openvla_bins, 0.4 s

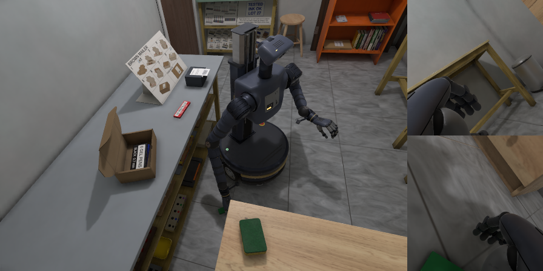R 198 535 1578, 11 68 73, 30 67 -67, 76, tips 15 1 124, 21 92 126, 4 92 126, -13 92 122, -28 94 107. L 789 5 1380, 51 85 11, -34 8 94, 31, tips 15 -24 125, 21 -70 125, 5 -71 125, -13 -71 121, -28 -72 109. Base. Camera 1583, -12 -67 -73

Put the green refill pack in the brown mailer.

124 124 135 128 128 128 201 128 128 128 128 128 128 128 128 128 128 128 128 128 128 128 128 128 128 128 128 128 83 128 128 128 128 128 128 128 128 128 128 128 128 128 128 128 128 128 128
